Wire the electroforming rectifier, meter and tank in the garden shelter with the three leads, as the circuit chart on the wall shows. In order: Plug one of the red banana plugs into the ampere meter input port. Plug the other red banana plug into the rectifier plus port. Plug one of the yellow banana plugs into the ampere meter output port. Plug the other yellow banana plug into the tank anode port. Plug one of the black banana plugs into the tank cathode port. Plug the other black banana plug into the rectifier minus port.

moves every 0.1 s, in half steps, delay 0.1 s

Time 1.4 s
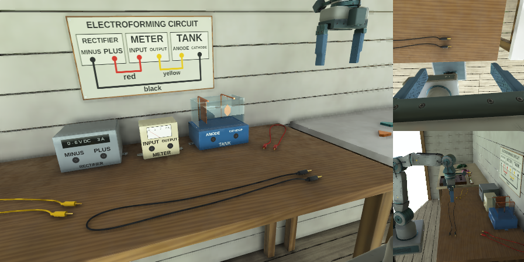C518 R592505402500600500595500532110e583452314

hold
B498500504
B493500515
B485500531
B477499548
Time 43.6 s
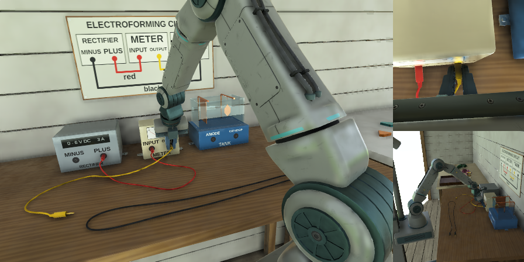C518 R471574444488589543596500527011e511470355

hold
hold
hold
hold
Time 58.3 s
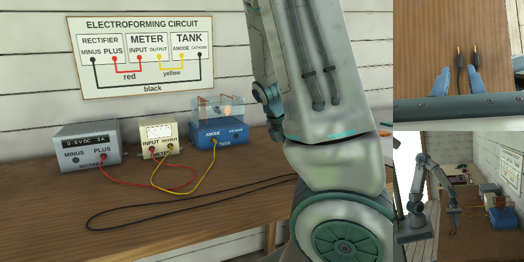C518 R570569398544589511524500403030e522457331

R520534502500496500500
R524544504
R520542502500496500500
R514536502
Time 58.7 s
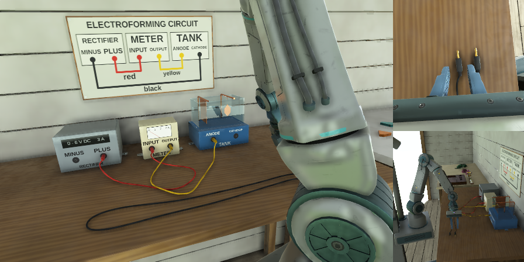C518 R573574399544589512526500403030e520459337

R508530501
R506522501
R504514502
R501510502
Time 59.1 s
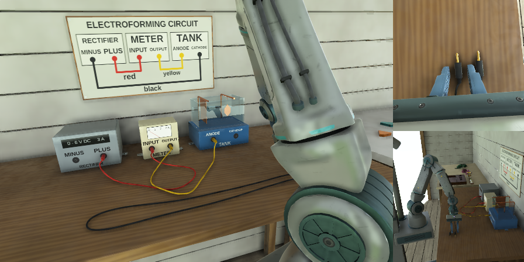C518 R575580399544589512526500404030e518462344

R501506502
R502506499
R503504500
hold
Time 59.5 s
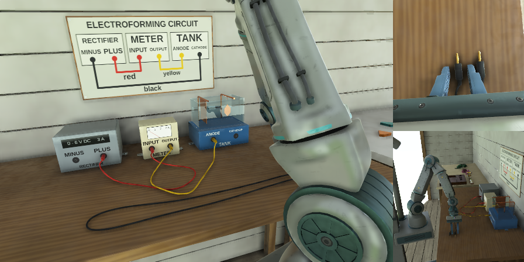C518 R576582399544589512527500404030e518463346

R501504502
hold
R500502500500500500470
hold
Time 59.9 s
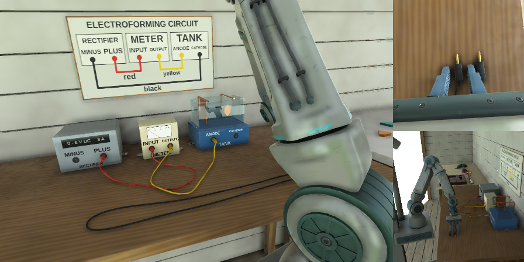C518 R576583399544589512527500404029e518463346

hold
hold
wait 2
R496476508
R491452517500494500500
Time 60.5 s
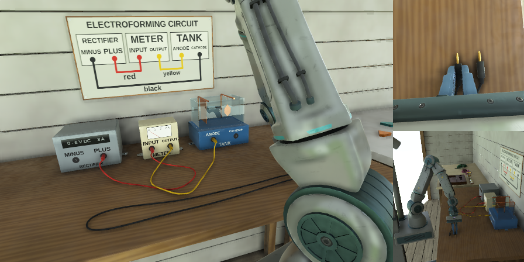C518 R576583399544589512527500404011e518463346

R482440526500478500500
R477446533500460500500
R470454543500450500500
R467462551500446500500
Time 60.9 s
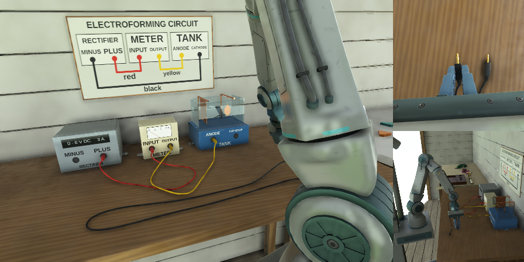C518 R572571405541589520544500410011e523458336

R461472558500446500500
R460482559500446500500
R457488559500446500500
R454494558501446502500
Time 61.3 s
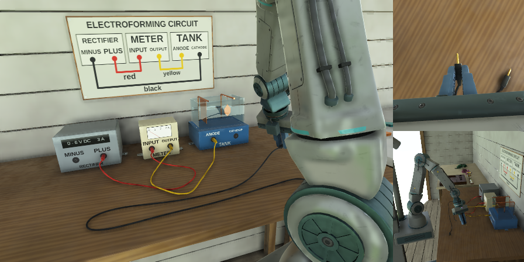C518 R565566416531589533574499433011e530456332

R454498558501446502500
R457502559501446502500
R455504560500444500500
R455508560500444500500
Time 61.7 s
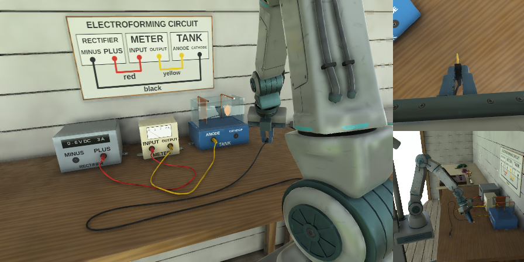C518 R556566428516589542594500465011e534456337

R457510556501446502500
R461514554501448502500
R464516551501450502500
R467518546500456500500
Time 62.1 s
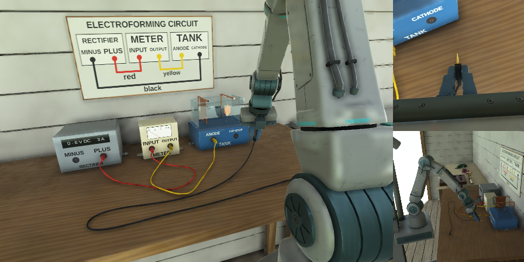C518 R547568440500589545600500501011e541459345

R474518538500462500500
R478516530500470500500
R484518528501482502500
R487520525
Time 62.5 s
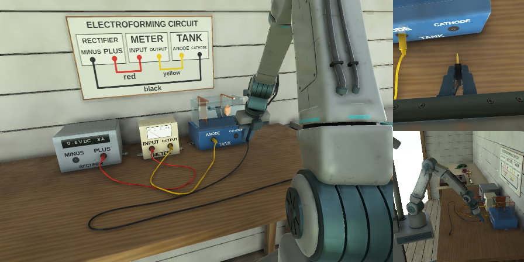C518 R542572447489589544597500525011e547462353

R491514517500498500500
hold
hold
hold
